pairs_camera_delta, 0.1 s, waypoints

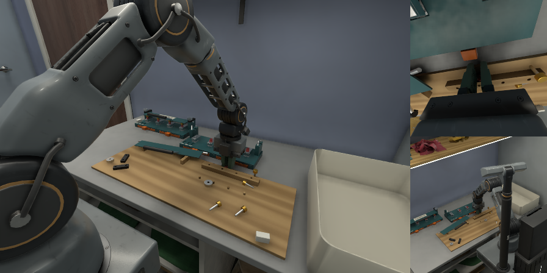R 81 96 644, -1 91 41, 86 22 -46, 11. Base. Camera 377, 1 -91 -41

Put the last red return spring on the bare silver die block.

position x=-4 y=-32 z=-7 rotation rx=+0.1 ry=+0.4 rz=+0.0 grip=-2 | base forward=+0 left=+0 turn_left=+0.0
